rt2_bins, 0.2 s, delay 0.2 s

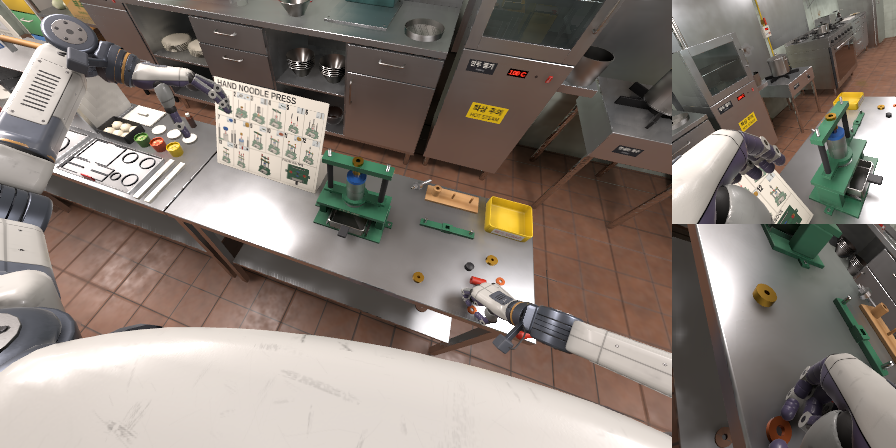R 358 -335 768, 0 0 -100, 83 55 0, 11, tips 17 25 107, 18 58 109, 6 44 72, -10 40 64, -21 39 58. L 566 375 1144, -14 -42 -90, -59 76 -26, 90, tips 15 6 124, 20 -99 125, 4 -99 125, -12 -99 121, -28 -99 105. Base. Head 9 58. Camera 118 11 1505, 52 8 -85, 16 -99 0

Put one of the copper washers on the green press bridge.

0 128 128 129 128 128 128 237 127 127 128 128 128 128 128 128 127 128 128 127 128 128 127 128 128 128 128 128 128 15 128 128 128 128 128 128 128 128 128 128 128 128 128 128 128 128 128 128 128 128
